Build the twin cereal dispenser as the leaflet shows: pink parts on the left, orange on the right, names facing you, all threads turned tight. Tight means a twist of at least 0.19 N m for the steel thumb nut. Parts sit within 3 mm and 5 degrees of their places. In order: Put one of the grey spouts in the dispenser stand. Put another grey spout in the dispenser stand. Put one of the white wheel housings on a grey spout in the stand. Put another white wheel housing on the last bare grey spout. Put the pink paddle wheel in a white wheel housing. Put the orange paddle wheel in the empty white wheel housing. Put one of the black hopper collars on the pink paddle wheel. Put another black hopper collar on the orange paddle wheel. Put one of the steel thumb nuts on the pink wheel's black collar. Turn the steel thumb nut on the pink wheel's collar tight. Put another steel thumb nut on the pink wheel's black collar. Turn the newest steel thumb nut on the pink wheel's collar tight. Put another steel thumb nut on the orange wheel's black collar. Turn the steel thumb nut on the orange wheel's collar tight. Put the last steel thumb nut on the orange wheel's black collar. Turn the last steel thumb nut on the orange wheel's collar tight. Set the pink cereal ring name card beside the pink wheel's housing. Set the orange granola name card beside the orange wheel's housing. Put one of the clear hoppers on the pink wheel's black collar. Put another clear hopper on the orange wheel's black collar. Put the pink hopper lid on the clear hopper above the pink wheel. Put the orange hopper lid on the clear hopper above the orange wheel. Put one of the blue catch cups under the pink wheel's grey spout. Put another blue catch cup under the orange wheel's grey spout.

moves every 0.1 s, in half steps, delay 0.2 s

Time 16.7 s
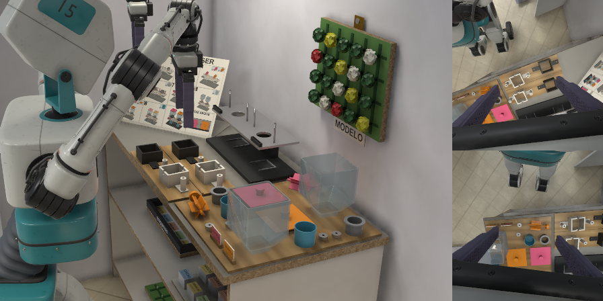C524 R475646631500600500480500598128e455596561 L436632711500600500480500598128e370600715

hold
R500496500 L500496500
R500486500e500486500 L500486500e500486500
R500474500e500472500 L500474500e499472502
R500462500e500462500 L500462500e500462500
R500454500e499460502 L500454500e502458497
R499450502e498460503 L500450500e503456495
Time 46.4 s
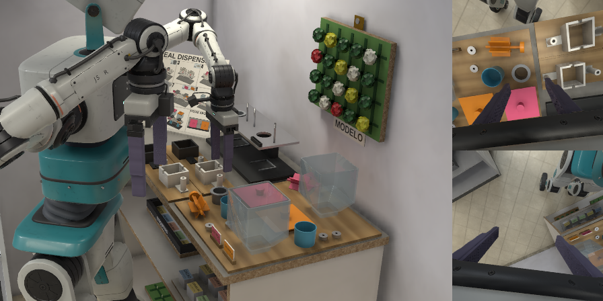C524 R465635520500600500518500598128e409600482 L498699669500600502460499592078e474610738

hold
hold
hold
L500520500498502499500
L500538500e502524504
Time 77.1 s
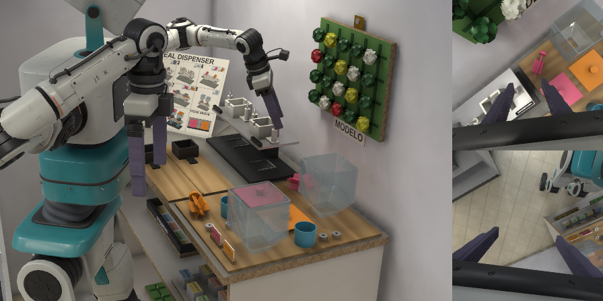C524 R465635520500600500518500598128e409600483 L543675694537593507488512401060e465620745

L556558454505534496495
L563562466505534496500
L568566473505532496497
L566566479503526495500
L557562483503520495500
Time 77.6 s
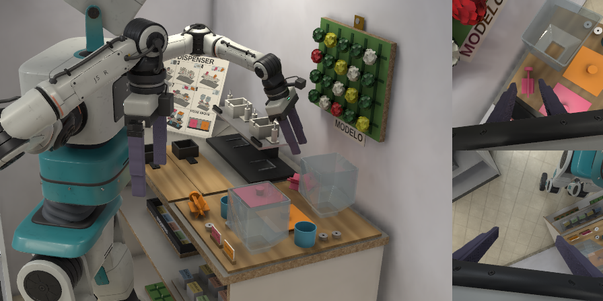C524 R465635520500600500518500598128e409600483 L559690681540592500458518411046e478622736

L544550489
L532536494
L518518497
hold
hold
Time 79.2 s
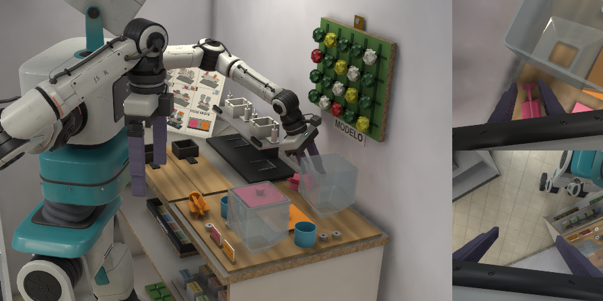C524 R465635520500600500518500598128e409600483 L572715679542591496448520417046e488631726

hold
L500500500
L499500502500500500460
L499500502500500500460
L500500500500500500460
hold
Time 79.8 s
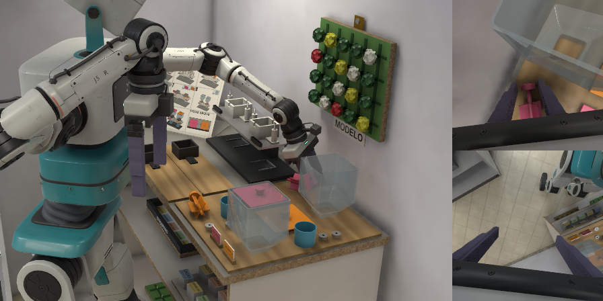C524 R465635520500600500518500598128e409600483 L573721680542591496448520417046e488634725

hold
L500500500500500500469
hold
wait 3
L492476502500496500500
L481448505500490500500
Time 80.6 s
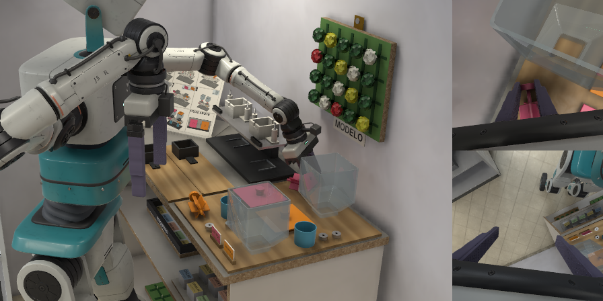C524 R465635520500600500518500598128e409600483 L573721680542591496448520417030e488634725

L466426510500484500500
L452420513501478503500
L452426513501470503500
L456436511500466504500
L462446509499464506500
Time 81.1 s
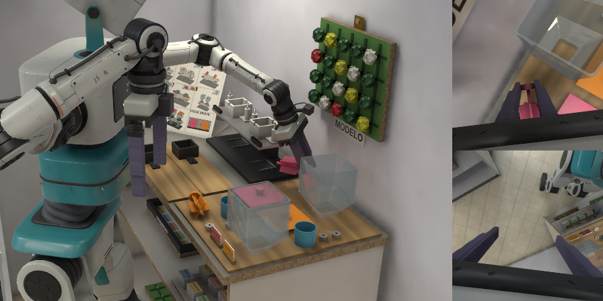C524 R465635520500600500518500598128e409600483 L564704683542591502461520410030e483628731

L465454507497464505500e503476499
L467460508497462505500
L467460508499462506500
L467460504498464508500
L469460505496464507500
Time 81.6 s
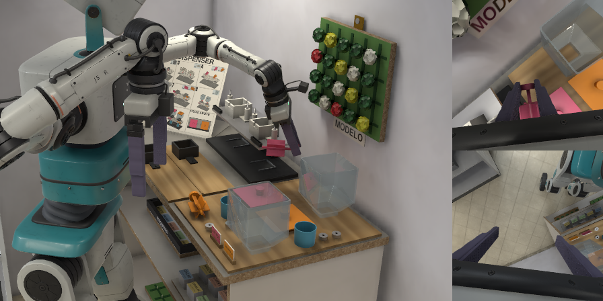C524 R465635520500600500518500598128e409600483 L554690685536592514494517402030e481622733

L468462506497464505500
L468462506499464506500
L470466507499464506500
L472470508497464505500
L471474513495464504500
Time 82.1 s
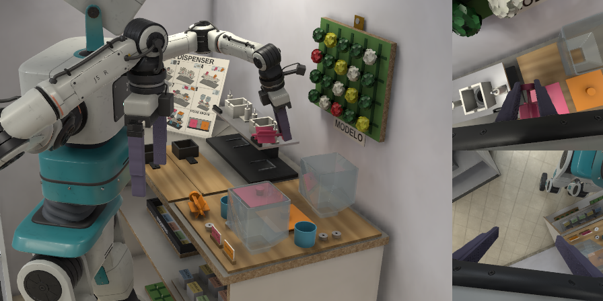C524 R465635520500600500518500598128e409600483 L545679687525594522527515405030e483619732

L473476514496464502500
L475480515496464502500
L476482516495464504500
L475482518495464504500
L475484518496464502500
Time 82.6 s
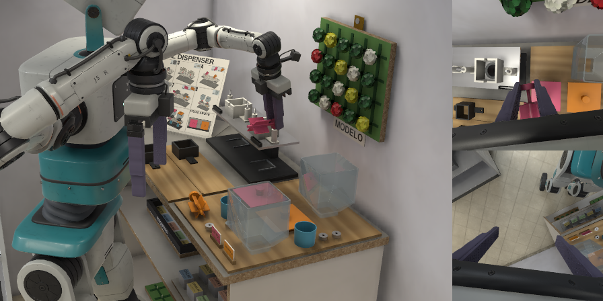C524 R465635520500600500518500598128e409600483 L538673691514596524558512420030e482617732

L477486519496464502500
L477488519496464502500e487492511
L477490519496464502500
L481490516496468502500
L488494512496480502500
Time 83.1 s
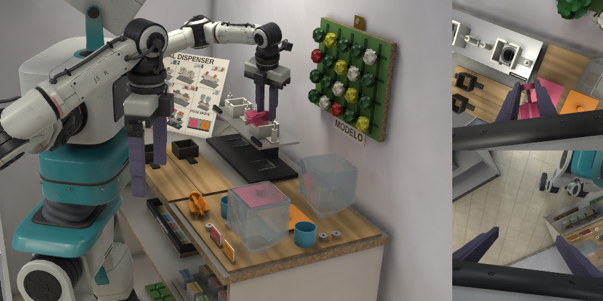C524 R465635520500600500518500598128e409600483 L531669696503597523582511444030e479616735

hold
hold
hold
hold
hold
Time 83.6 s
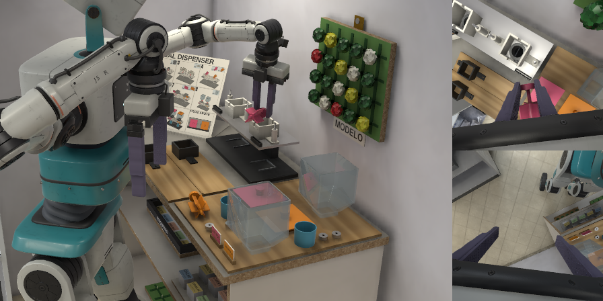C524 R465635520500600500518500598128e409600483 L529668698499598521588511455030e478616736

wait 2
B500500505
B500500519
L499500502 B500500536
B500500547
R501500503 B500500545
R502500501 B500500533
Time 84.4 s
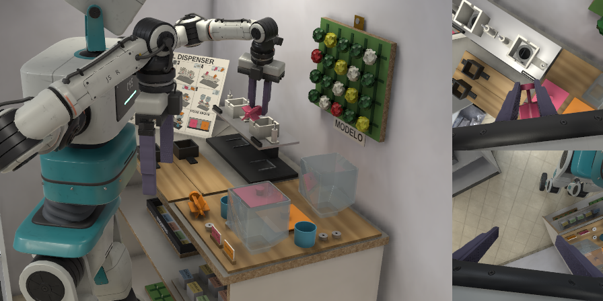C524 R471635524500600500512500599128e417600483 L524668705498598522591511460030e471616740

B500500514
R498500496
hold
R500500500 L501500498
hold
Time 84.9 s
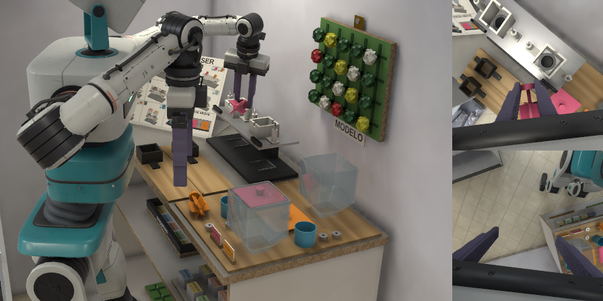C524 R480635531500600500502500600128e430600485 L515668716496598521594510469030e458616746

hold
hold
hold
L496500511500484500500
L489498522500470500500
L487498525500466500500
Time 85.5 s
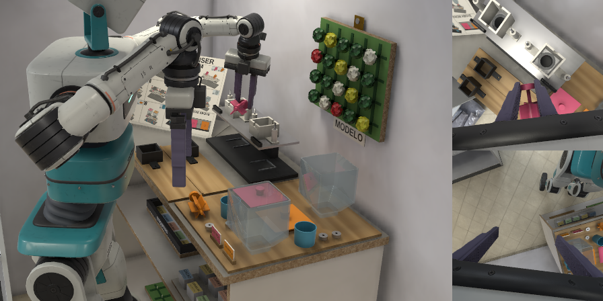C524 R480635530500600500502500600128e430600485 L515668716496598521594511469030e459616746

L486498527502464501500
L486500527502464501500
L487500525502466501500
L487498525502464501500
L488498523502464501500
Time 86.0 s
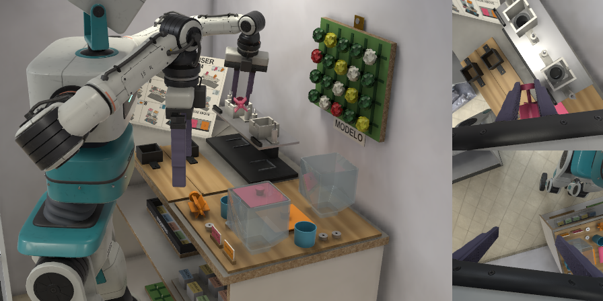C524 R480635530500600500502500600128e430600485 L512668722489598519599511500030e456617747

L488500523499466502500
L487500525499466502500
L487500525502464501500
L488500523502464501500
L488498523501466503500e488494504
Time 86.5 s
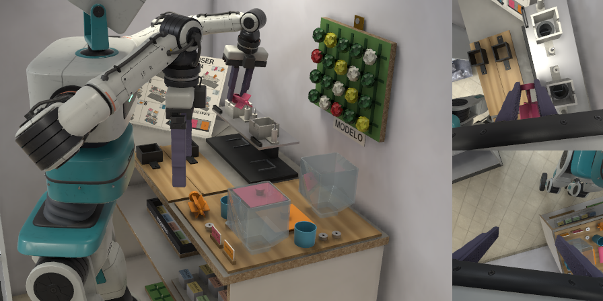C524 R480635530500600500502500600128e430600485 L508667729482597515593512534030e453617749

L487498525501466503500e491490504
L490500524501464503500e489488503
L490502524501464503500e492490502
L490500524501466503500e491498504
L488500523501466503500e491496504
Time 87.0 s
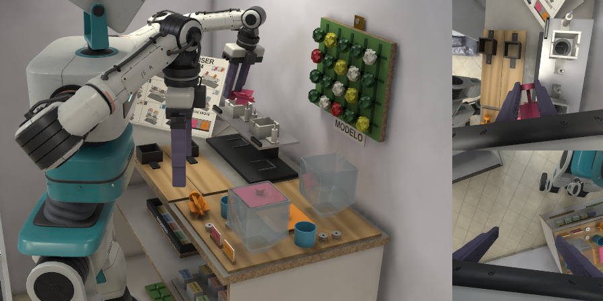C524 R480635531500600500502500600128e430600485 L505667736476597508576514564030e450616750

L488502523500466504500e492492502
L488500523500466504500e492494502
L488500523501466505500e495496501
L490500524501466505500e497496501
L490500524500464504500e495494501
